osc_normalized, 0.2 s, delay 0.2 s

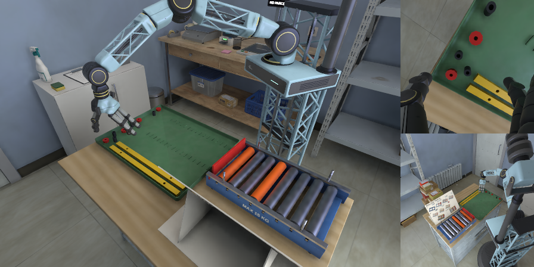R 919 -51 77, 0 0 -100, -86 50 0, 141, tips 0 -81 179, 30 122 159, 0 83 180, -30 125 157. Base. Camera 860 930 715, -30 -74 -60, -93 38 0

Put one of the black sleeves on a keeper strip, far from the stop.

[0.000, 0.000, 0.034, 0.000, 0.000, 0.000, -1.00, 0.000, 0.010, 0.000, 0.000, 0.000, 0.000, 0.000, -0.011, 0.001, 0.000, 0.000, 0.000, 0.000, 0.000, 0.000]
